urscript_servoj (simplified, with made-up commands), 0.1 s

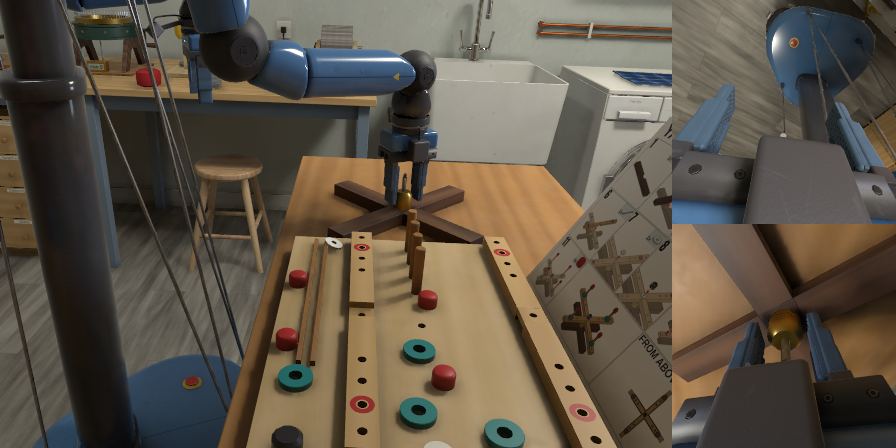R joints -4 5 83 0 -87 94, 461 -187 51, 0 0 -100, -100 -1 0, 45. L joints -7 -46 141 0 -96 7, 165 205 176, 0 0 -100, 0 -100 0, 94. Torso joints 840. Base. Camera -48 -1035 438, 36 83 -42, 92 -39 3
right: servoj([-0.0762, 0.0787, 1.4460, 0.0001, -1.5216, 1.6348])
right: rq_move(133)
left: servoj([-0.1241, -0.7986, 2.4672, -0.0002, -1.6689, 0.1242])
left: rq_move(0)
set_torso([0.840])
set_base([0.000, 0.000, 0.0000])

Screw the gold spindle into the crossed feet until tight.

right: servoj([-0.0752, 0.0799, 1.4433, 0.0016, -1.5209, 1.1277])
set_base([0.000, 0.000, 0.0002])
